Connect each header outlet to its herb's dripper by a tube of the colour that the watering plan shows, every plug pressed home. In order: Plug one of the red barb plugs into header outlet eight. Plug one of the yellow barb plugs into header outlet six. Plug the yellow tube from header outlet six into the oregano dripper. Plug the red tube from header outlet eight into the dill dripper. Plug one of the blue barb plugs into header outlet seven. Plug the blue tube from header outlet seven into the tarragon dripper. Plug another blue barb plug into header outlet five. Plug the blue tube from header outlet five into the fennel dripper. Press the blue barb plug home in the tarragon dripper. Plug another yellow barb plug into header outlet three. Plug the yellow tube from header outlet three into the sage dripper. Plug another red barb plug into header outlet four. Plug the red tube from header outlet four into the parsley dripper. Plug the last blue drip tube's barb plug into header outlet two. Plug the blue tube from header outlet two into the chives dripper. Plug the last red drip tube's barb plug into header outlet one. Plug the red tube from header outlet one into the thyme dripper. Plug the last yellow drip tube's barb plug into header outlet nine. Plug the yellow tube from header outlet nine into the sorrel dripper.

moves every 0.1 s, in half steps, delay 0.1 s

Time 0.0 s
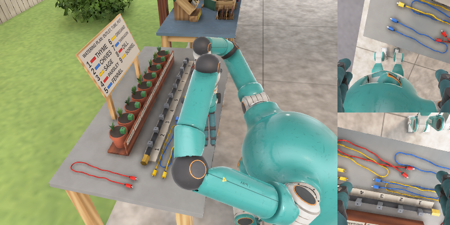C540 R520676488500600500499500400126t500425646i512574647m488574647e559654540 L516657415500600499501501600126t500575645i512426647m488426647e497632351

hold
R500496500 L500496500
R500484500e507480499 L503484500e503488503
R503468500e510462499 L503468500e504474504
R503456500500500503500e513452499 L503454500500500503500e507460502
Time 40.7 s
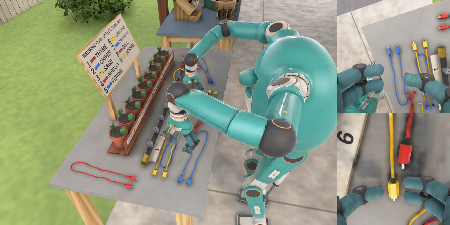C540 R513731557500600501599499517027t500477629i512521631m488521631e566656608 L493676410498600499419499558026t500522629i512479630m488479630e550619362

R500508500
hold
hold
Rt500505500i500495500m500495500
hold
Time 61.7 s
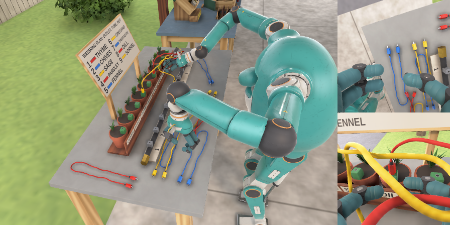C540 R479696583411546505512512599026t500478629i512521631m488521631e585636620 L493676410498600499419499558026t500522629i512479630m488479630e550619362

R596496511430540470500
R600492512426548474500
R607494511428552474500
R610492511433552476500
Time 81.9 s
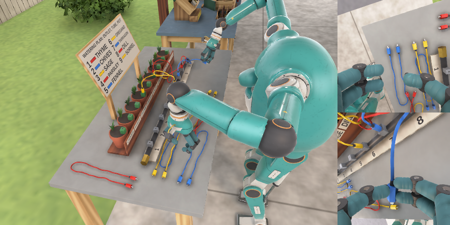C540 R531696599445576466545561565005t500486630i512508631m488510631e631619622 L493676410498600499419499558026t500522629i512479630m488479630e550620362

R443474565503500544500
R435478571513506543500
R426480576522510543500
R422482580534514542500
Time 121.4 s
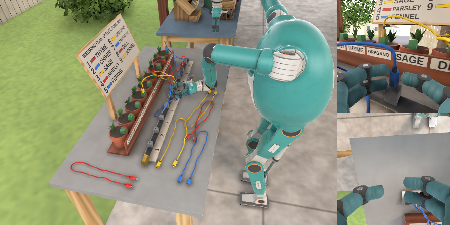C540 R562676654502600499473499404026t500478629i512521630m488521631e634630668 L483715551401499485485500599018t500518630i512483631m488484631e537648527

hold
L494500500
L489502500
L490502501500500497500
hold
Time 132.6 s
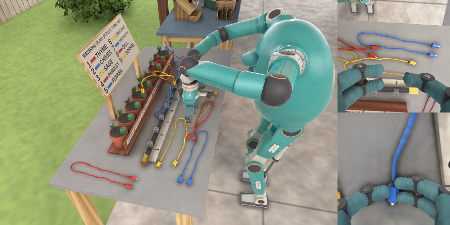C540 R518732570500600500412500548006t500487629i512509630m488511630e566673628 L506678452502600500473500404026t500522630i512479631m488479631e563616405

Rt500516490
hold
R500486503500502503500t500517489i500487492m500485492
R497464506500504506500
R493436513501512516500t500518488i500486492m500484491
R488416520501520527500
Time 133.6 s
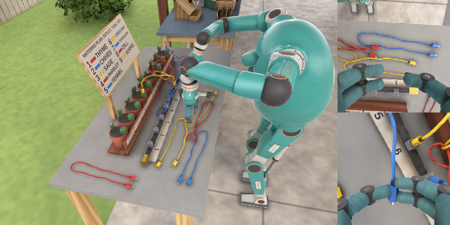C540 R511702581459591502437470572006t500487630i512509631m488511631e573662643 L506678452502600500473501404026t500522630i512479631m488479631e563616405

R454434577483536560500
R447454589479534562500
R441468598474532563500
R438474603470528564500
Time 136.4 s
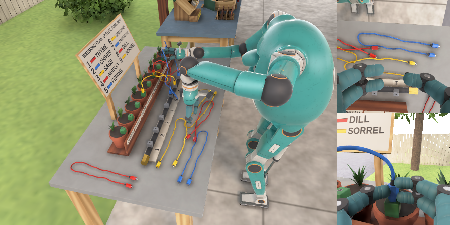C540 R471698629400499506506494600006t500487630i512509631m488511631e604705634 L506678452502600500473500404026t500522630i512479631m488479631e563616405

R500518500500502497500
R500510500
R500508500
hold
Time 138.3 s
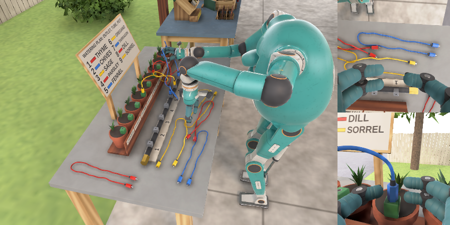C540 R471698629400500506506494600027t500477629i512521631m488522630e604705635 L506678452502600500473500404026t500522630i512479631m488479631e563616405

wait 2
R510500499499500496500
R523496498499500490500
R537492498498500477500
R548488498497500465500
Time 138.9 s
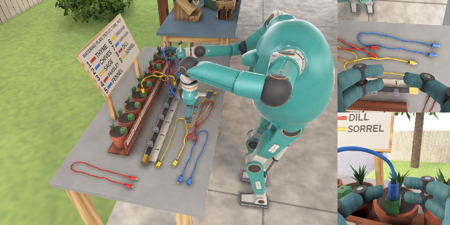C540 R475698629400506506506494600026t500478629i512521631m488521630e607700643 L506678452502600500473500404026t500522630i512479631m488479631e563616405

R557480499497500459500
R561474497497500459500
R561458497496500473500e519420554
R555442503497500494500e533446538
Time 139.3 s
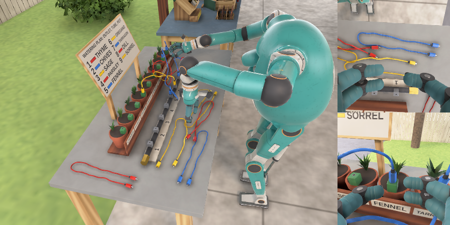C540 R487693628406533506505495600026t500478629i512521631m488521631e611681658 L506678452502600500473500404026t500522630i512479631m488479631e563616405

R541440519497502514500e543478522
R525444537498502527500
R503466558498500532500
R486482575498500535500
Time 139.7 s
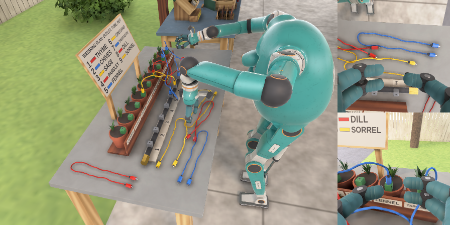C540 R495681634403522507506497600026t500478629i512521631m488521631e621680661 L506678452502600500473500404026t500522630i512479631m488479631e563617405

R478506576498500530500
R476522565499500523500
R479538542500500514500
R485552522500502508500
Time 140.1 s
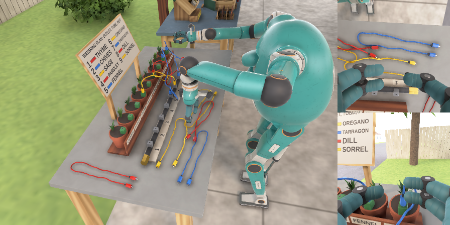C540 R490682649400503506506500600026t500478629i512521631m488521631e622690655 L506678452502600500473500404026t500522630i512479631m488479631e563617405

R487556510
R487558504
R490548501
R494534500
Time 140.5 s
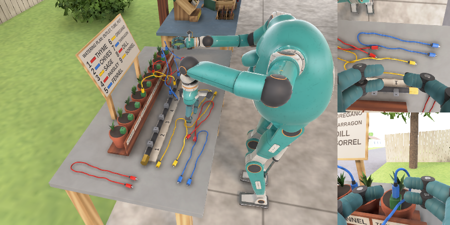C540 R487694651400500507507500600026t500478629i512521631m488521631e621699648 L506678452502600500473500404026t500522630i512479631m488479631e563617405

R497518500
R500506500
hold
hold
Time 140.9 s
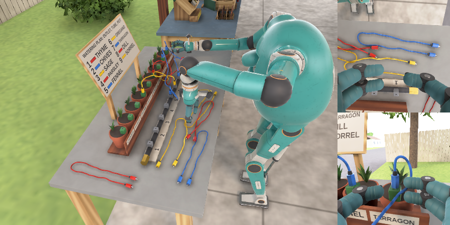C540 R487698651400500507507500600026t500478629i512521631m488521631e620700647 L506678452502600500473500404026t500522630i512479631m488479631e563617405

R493496501
R486492502
R480488505
R476488504
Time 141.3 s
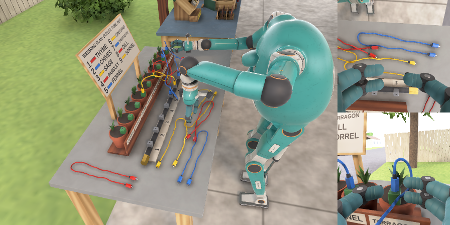C540 R484696651400500507507500600026t500478629i512521631m488521631e618699647 L506678452502600500473500404026t500522630i512479631m488479631e563617405

R474492502
R474496502
R477504502
R482512501
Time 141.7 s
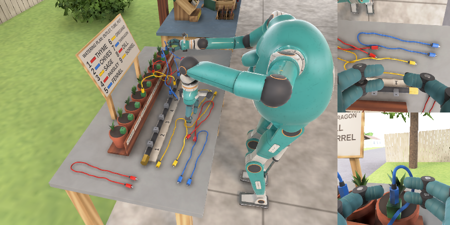C540 R479695652400500507507500600026t500478629i512521631m488521631e612698647 L506678452502600500473500404026t500522630i512479631m488479631e563617405

R489516500
R496512501
hold
R500502500
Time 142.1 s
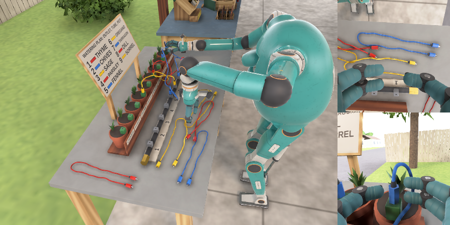C540 R477698652400500507507500600026t500478629i512521631m488521630e611699646 L506678452502600500473500404026t500522630i512479631m488479631e563617405

Rm500499500
hold
Rt500504500i500496500m500496500
Rt500505500i500495500m500495500
Ri500495500m500495500
Rt500503500i500495500m500495500
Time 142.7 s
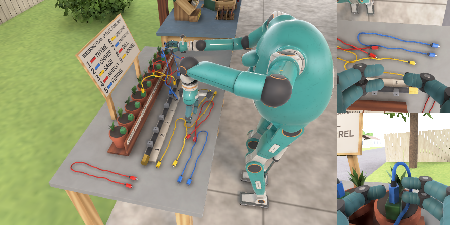C540 R477698652400501507507500600018t500482629i512517631m488517631e611699645 L506678452502600500473500404026t500522630i512479631m488479631e563617405

Rt500503500i500495500m500495500
Ri500495500m500495500
Rt500503500i500495500m500495500
Rt500504500i500495500m500500499
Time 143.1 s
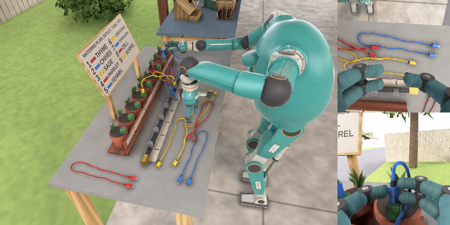C540 R477698652400501507507500600011t500485630i512512631m488513631e611699646 L506678452502600500473500404026t500522630i512479631m488479631e563617405

Rt500499500i500495500m500501500
Rt500506496i500495497m500493497
Rt500513492i500490494m500487494
Rt500514491i500490493m500487493
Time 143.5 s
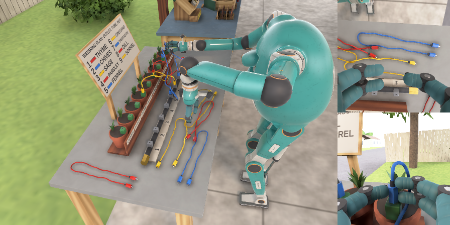C540 R477698652400500507507500600007t500486629i512509630m488512630e611699646 L506678452502600500473500404026t500522630i512479631m488479631e563617405

Rt500513492i500489494m500487494
Rt500514491i500489493m500486493
Ri500488493
Rt500515490m500485492
Ri500488493
R501502499t500516490i500487493
R501506499t500517489i500486492m500484491
R501510499t500518488m500483490
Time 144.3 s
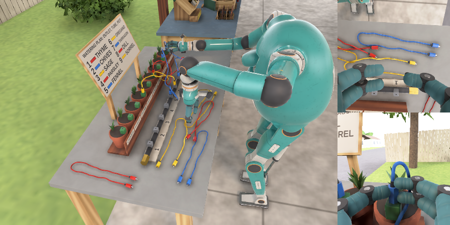C540 R477698652400500507507500600006t500487629i512509630m488512631e611699645 L506678452502600500473500404026t500522630i512479631m488479631e563617405

R501522499
R501534499
R500534500499500499500
hold
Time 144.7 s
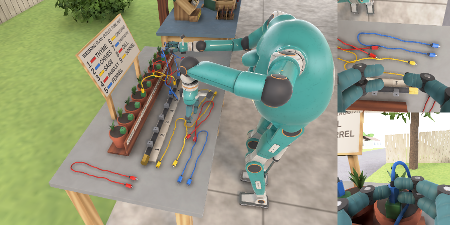C540 R477698652400498507507500600005t500488629i512509630m488512631e610700644 L506678452501600500473500404026t500522630i512479631m488479631e563616405

R501522501
R501512501
R500510500
hold
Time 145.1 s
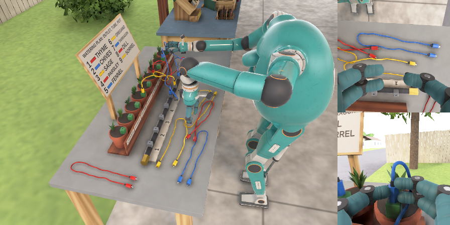C540 R477698652400500506506500600005t500488629i512509630m488512631e611699645 L506679452502600500473500404026t500522630i512479631m488479631e563617405

hold
R500510500
R499502501500500500500
hold
hold
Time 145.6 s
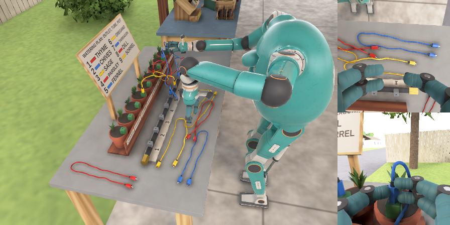C540 R477698652400500506506500600005t500488629i512508630m488512631e611699645 L506678452502600500473500404026t500522630i512479631m488479631e563617405

hold
R500500500
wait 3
Ri500485491
Rt500515490i500488493m500485492
Rt500505496i500499497m500495496
Rt500493501i500509500m500506499
Rt500491501i500512501m500509500
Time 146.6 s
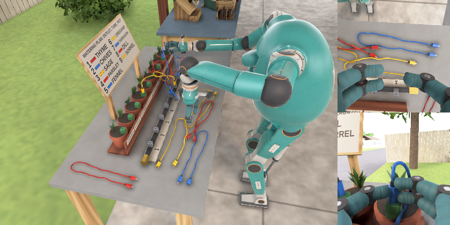C540 R477698652400500507507500600007t500487629i512509630m488512631e611699645 L506678452501600500473500404026t500522630i512479631m488479631e563617405

Rt500490501i500513502m500509500
Rt500494500i500507501m500508500
Rt500498500m500506500
hold
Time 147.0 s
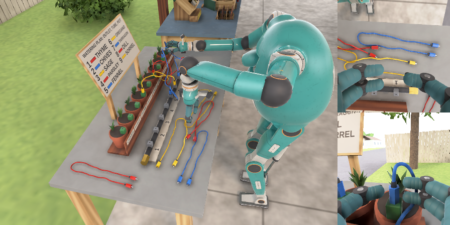C540 R477698652400500507507500600027t500477630i512521631m488522630e611699645 L506678452502600500473500404026t500522630i512479631m488479631e563617405

Ri500499500
Rm500501500
R508502500499500496500 L496504498500516500500
R520500500499500490500m500499500 L487512495500540503500
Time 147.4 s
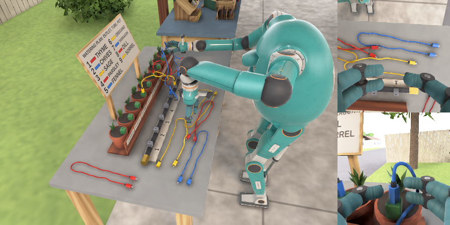C540 R478698652400501507507500600028t500477630i512521631m488524630e611699646 L506679452502600500468501405026t500522630i512479631m488479631e563617405

R534494498499500479500 L480518494500566506500
R548490495498500463500m500498501 L476522490500584506500
R562486496500498450500e533358590 L473524489500594506500
R572484497504496441500m500498500e524332580 L472526491498598507500
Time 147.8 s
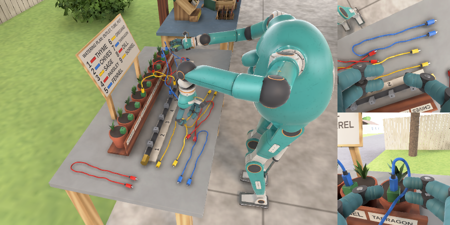C540 R488696651403525506506499600027t500477630i512521631m488522631e618680661 L500683450498600501421499439026t500522630i512479631m488479631e561618405

R583480501513492435500e520318558 L473524489497596508500
R595474504521484435500 L473524489497596508500
R606466507527476438500 L473524489496596510500
R609466507528470443500 L473526489494596508500
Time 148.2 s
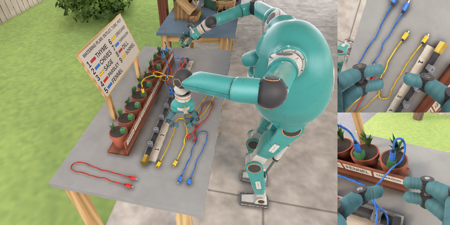C540 R509692652424565505493484598026t500477630i512521631m488521631e625644669 L495689448494600502400493506026t500522630i512479631m488479631e560619406

R609460507527462444500 L473524489493598510500
R607462505524458444500 L473524489493598510500
R609462504520456445500 L472524491490596510500
R606462504517454445500 L472524491490594510500e490502507
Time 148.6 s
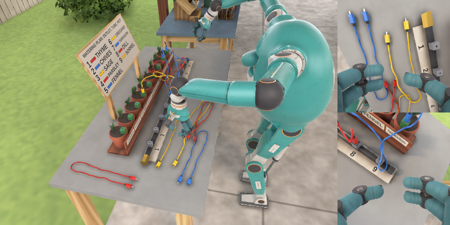C540 R534685653455589502457476587026t500477630i512521631m488521631e633627667 L488694445489599503431490571026t500522630i512479631m488479631e558621406

R605462505511450445500 L473524489488596511500e491502505
R605462505507450446500 L475524491488596511500e493504504
R588474505502458456500 L475528491487596510500
R562476504501468469500 L472520491487596512500
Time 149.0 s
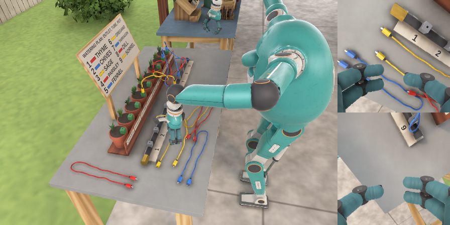C540 R557678654490600499424493565026t500477630i512521631m488521631e637622666 L483699443485599505496494600026t500522630i512479631m488479631e555622408

R535486502499482482500 L473524489484596512500
L473526489484596512500
R500498500500498497500 L473526489484594512500
R497500500 L473524489481594512500
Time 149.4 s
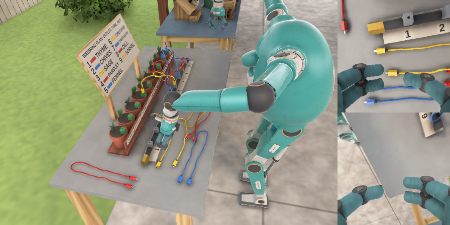C540 R562676655499600498419500558026t500477630i512521631m488521631e637621666 L477705441481598507563507577026t500522630i512479631m488479631e553625408

L472524491480594514500e486506508
L473524489480594514500
L473522489480594514500
L475526491477592514500
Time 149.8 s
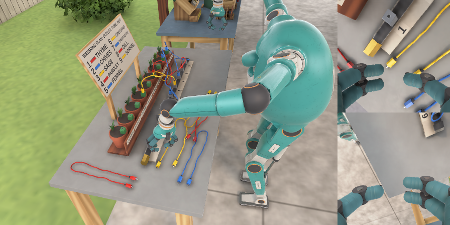C540 R562676655499600498419500558026t500477630i512521631m488521631e636622666 L471710439477597508596522516026t500522630i512479631m488479631e550627410

L478520491481576512500
L483514494486556508500
L492508497491532505500
L497504500497512503500
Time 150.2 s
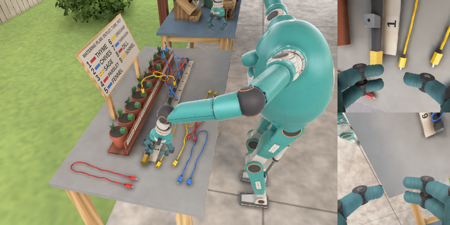C540 R562676655499600498419500558026t500477630i512521631m488521631e636622666 L467713438474596508592527472026t500522630i512479631m488479631e548629411

L500500500499502501500
hold
hold
L507498516
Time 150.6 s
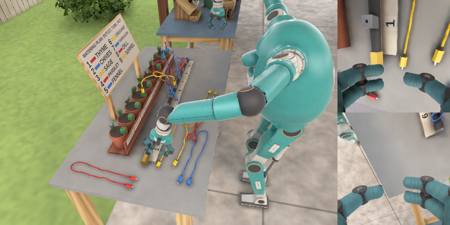C540 R562676655499600498419500558026t500477630i512521631m488521631e636622666 L467713438473596508591528470026t500522630i512479631m488479631e548629411

L515494541500502497500
L521488566499504496500
L526486585499504496500
L530486595499506496500e480488519
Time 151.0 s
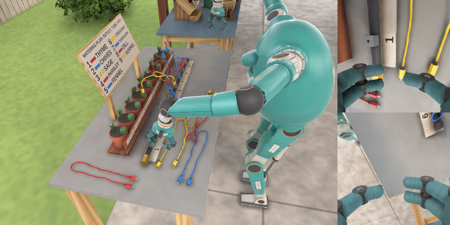C540 R562676655499600498419500558026t500477630i512521631m488521631e636622666 L471711451476597508591526468026t500522630i512479631m488479631e546628412

L533484598499506496500
L532484597499504496500
L532484597499504496500
L528488578499504496500
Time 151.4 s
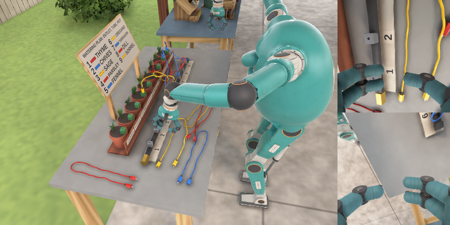C540 R562676655499600498419500558026t500477630i512521631m488521631e636622666 L478708472479597508591523465026t500522630i512479631m488479631e541627418

L518490557499504496500
L511496531
L504500513
L501500501
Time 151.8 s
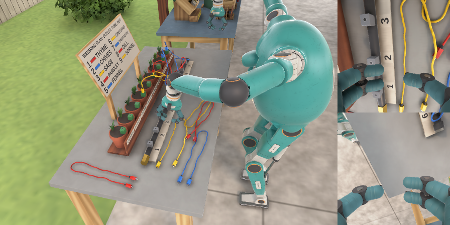C540 R562676655499600498419500558026t500477630i512521631m488521631e636622666 L481707480481598507591521463026t500522630i512479631m488479631e538627421

hold
hold
B500502500
B500506500
B500512500
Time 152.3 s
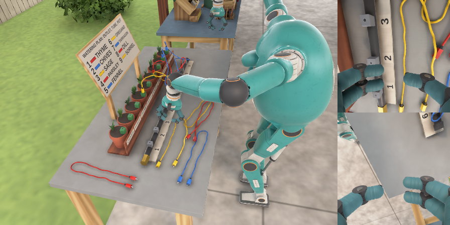C540 R562677654499600498419500558026t500477630i512521631m488521631e636622665 L481706479481598507591521463026t500522630i512479631m488479631e537627420

B500517500
B500523500
B501527500
B501531500
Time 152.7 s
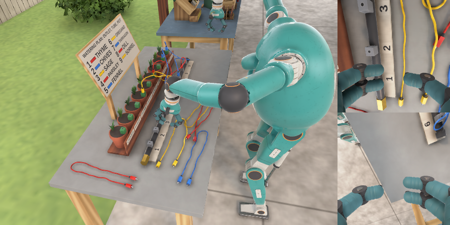C540 R559677645499600498419500558026t500477630i512521631m488521631e633622656 L478706470481598507591521463026t500522630i512479631m488479631e535627411

B500533500
B500535500
B501535501
B501535501
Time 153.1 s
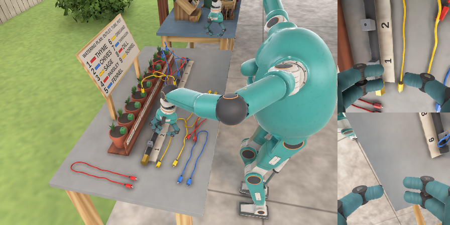C540 R555676630499600498419500558026t500477630i512521631m488521631e629622642 L474706455481598508591521463026t500522630i512479631m488479631e531627396

B500533500
B500531500
B500528500
B501524500
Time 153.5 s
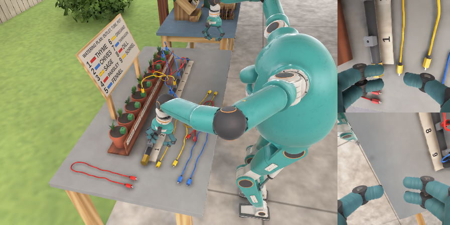C540 R551676617499600499419500558026t500477630i512521631m488521631e625622628 L470707442481598508591521463026t500522630i512479631m488479631e527627383

B501519500
R500502503 B500513500
B500507500
hold
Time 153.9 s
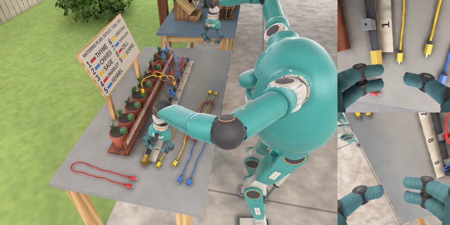C540 R549676611499600499419500558026t500477630i512521631m488521631e623622622 L468707436481598508591521463026t500522630i512479631m488479631e525627377

hold
hold
hold
hold
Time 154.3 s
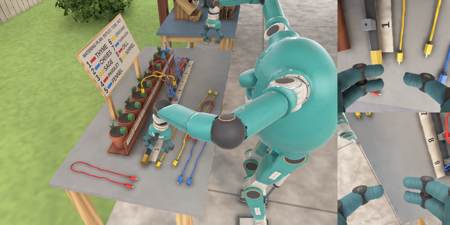C540 R549677611499600498419500558026t500477630i512521631m488521631e623622622 L468707436481598507591521463026t500522630i512479631m488479631e525627377

L500522500
L499546501
L497566500
L497574500
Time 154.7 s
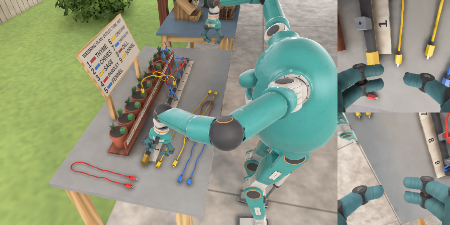C540 R549677611499600498419500558026t500477630i512521631m488521631e623622622 L468715436481598507591520463026t500522630i512479631m488479631e523631378

L499574499
L500568500
L500556500
L500542500
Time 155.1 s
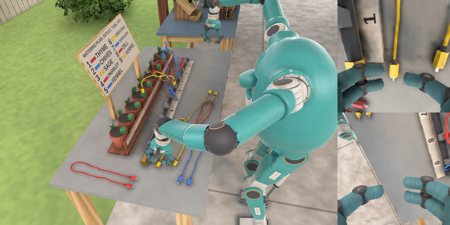C540 R549677611499600498419500558026t500477630i512521631m488521631e623622622 L468730436481598507591520463026t500522630i512479631m488479631e520638380

L499524501
L500514500
hold
hold
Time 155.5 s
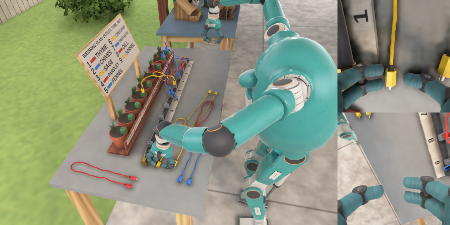C540 R549676611499600498419500558026t500477630i512521631m488521631e623622622 L468733436481598507591520463026t500522629i512479631m488479631e520639381

hold
hold
L500506500501500501500t500497501i500504500m500504500
Lt500496500i500505500m500505500
Li500505500m500505500
